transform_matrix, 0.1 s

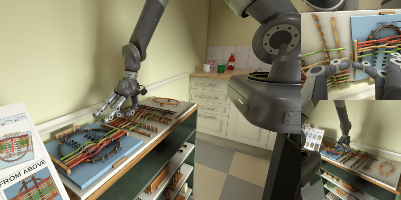R 572 -111 101, 20 13 -97, 50 84 21, 4, tips 0 -15 158, 30 116 164, 0 13 160, -30 123 159. Base. Camera 309 518 390, 20 -93 -31, -98 -20 -4
matrix: -0.840 0.504 0.201 0.572 0.532 0.837 0.127 -0.111 -0.105 0.213 -0.971 0.101; gripper: 0.004; thumb: 0.000 -0.015 0.158; index: 0.030 0.116 0.164; middle: 0.000 0.013 0.160; ring: -0.030 0.123 0.159
base: 0.000 0.000 0.000

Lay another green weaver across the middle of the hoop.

matrix: -0.552 0.804 0.222 0.549 0.829 0.558 0.044 -0.149 -0.088 0.208 -0.974 0.101; gripper: 0.005; index: 0.030 0.121 0.160; ring: -0.030 0.125 0.157
